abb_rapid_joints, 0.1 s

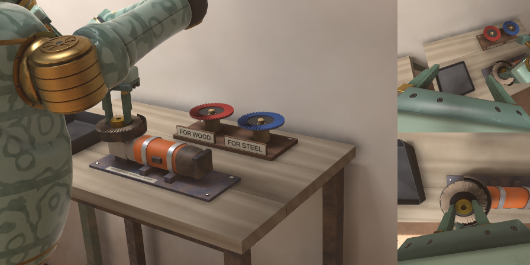R joints 109 4 -109 90 -104 85 -134, 446 36 121, 0 0 -100, 21 -98 0, 39. L joints 85 68 -60 127 -128 88 -1, 493 242 268, 54 -29 -79, -54 -84 -6, 110. Torso joints 308. Base. Camera -576 -980 645, 74 56 -38, 58 -81 -7
T_ROB_R: MoveAbsJ [108.9,3.8,-109.3,90.1,-103.6,84.9,-134.1], vmax, fine, tool0;
T_ROB_R: g_MoveTo 38.8;
T_ROB_L: MoveAbsJ [84.9,67.8,-60.3,127.0,-128.4,88.4,-1.0], vmax, fine, tool0;
T_ROB_L: g_MoveTo 110.0;
Set_torso [307.6];
Set_base [0.0,0.0,0.0];

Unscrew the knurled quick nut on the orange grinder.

T_ROB_R: MoveAbsJ [110.3,3.5,-110.6,90.2,-101.3,83.4,-160.9], vmax, fine, tool0;
T_ROB_R: g_MoveTo 28.9;
T_ROB_L: MoveAbsJ [84.9,67.8,-60.3,127.1,-128.5,88.4,-0.9], vmax, fine, tool0;
Set_base [-0.2,0.1,0.0];
